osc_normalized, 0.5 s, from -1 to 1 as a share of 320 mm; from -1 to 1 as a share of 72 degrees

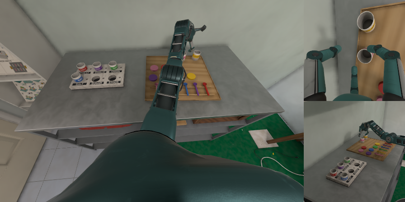R 739 -391 112, 37 -34 -86, -66 56 -50, 75, tips 0 -46 152, 40 23 152, -40 23 153. Base. Camera 99 -15 496, 53 -11 -84, -21 -98 0

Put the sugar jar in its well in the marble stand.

[-0.009, 0.000, -0.089, 0.006, -0.002, 0.000, -0.03, 0.000, 0.000, 0.000, 0.000, 0.000, 0.000, 0.000, 0.000, 0.000, 0.000, 0.000, 0.000]
